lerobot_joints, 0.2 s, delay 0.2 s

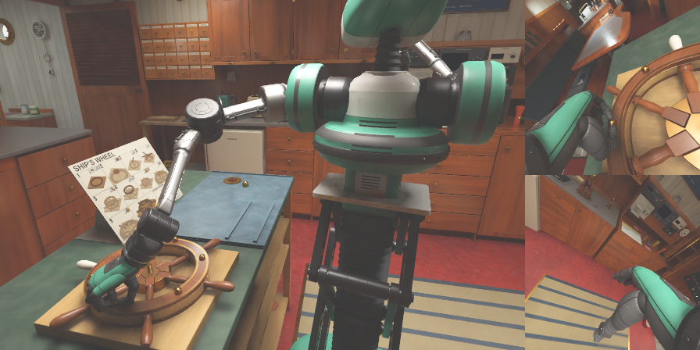R joints 91 0 -46 61 36 -101 40, 596 14 471, 0 0 -100, 100 0 0, 96, tips 15 -12 123, 21 106 124, 4 106 125, -13 107 122, -28 104 102. L joints 101 129 112 71 133 54 85, -533 453 67, -4 4 -100, 67 -74 -5, 3, tips 17 -34 106, 18 -58 108, 6 -45 62, -10 -43 56, -22 -42 51. Torso joints 375. Base. Camera -876 -70 558, 85 40 -34, 42 -91 -2
{"right_j1.pos": 91.0, "right_j2.pos": 0.0, "right_j3.pos": -46.4, "right_j4.pos": 61.5, "right_j5.pos": 36.1, "right_j6.pos": -101.3, "right_j7.pos": 40.5, "right_grip.pos": 100, "right_thumb_x.pos": 14.9, "right_thumb_y.pos": -12.0, "right_thumb_z.pos": 123.1, "right_index_x.pos": 21.1, "right_index_y.pos": 105.6, "right_index_z.pos": 124.2, "right_middle_x.pos": 3.9, "right_middle_y.pos": 106.3, "right_middle_z.pos": 125.3, "right_ring_x.pos": -12.6, "right_ring_y.pos": 106.7, "right_ring_z.pos": 121.6, "right_little_x.pos": -28.2, "right_little_y.pos": 104.4, "right_little_z.pos": 102.2, "left_j1.pos": 100.6, "left_j2.pos": 129.4, "left_j3.pos": 111.7, "left_j4.pos": 70.5, "left_j5.pos": 133.3, "left_j6.pos": 53.9, "left_j7.pos": 85.2, "left_grip.pos": 3, "left_thumb_x.pos": 17.0, "left_thumb_y.pos": -33.5, "left_thumb_z.pos": 106.1, "left_index_x.pos": 18.3, "left_index_y.pos": -58.4, "left_index_z.pos": 107.8, "left_middle_x.pos": 6.3, "left_middle_y.pos": -45.1, "left_middle_z.pos": 62.2, "left_ring_x.pos": -10.0, "left_ring_y.pos": -43.2, "left_ring_z.pos": 55.6, "left_little_x.pos": -21.8, "left_little_y.pos": -41.6, "left_little_z.pos": 50.6, "t1.pos": 374.8, "forward.pos": 0.0, "left.pos": 0.0, "turn_left.pos": 0.0}

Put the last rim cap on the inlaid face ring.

{"right_j1.pos": 91.0, "right_j2.pos": 0.0, "right_j3.pos": -46.4, "right_j4.pos": 61.5, "right_j5.pos": 36.1, "right_j6.pos": -101.3, "right_j7.pos": 40.5, "right_grip.pos": 100, "right_thumb_x.pos": 14.9, "right_thumb_y.pos": -12.0, "right_thumb_z.pos": 123.1, "right_index_x.pos": 21.1, "right_index_y.pos": 105.6, "right_index_z.pos": 124.3, "right_middle_x.pos": 3.9, "right_middle_y.pos": 106.3, "right_middle_z.pos": 125.3, "right_ring_x.pos": -12.6, "right_ring_y.pos": 106.7, "right_ring_z.pos": 121.6, "right_little_x.pos": -28.2, "right_little_y.pos": 104.3, "right_little_z.pos": 102.2, "left_j1.pos": 100.6, "left_j2.pos": 129.4, "left_j3.pos": 111.7, "left_j4.pos": 70.5, "left_j5.pos": 133.3, "left_j6.pos": 53.9, "left_j7.pos": 85.2, "left_grip.pos": 7, "left_thumb_x.pos": 17.1, "left_thumb_y.pos": -30.4, "left_thumb_z.pos": 106.6, "left_index_x.pos": 18.2, "left_index_y.pos": -61.1, "left_index_z.pos": 108.2, "left_middle_x.pos": 6.3, "left_middle_y.pos": -45.1, "left_middle_z.pos": 62.1, "left_ring_x.pos": -10.1, "left_ring_y.pos": -43.5, "left_ring_z.pos": 55.4, "left_little_x.pos": -21.1, "left_little_y.pos": -40.8, "left_little_z.pos": 51.2, "t1.pos": 374.8, "forward.pos": -0.1, "left.pos": 0.0, "turn_left.pos": 0.0}
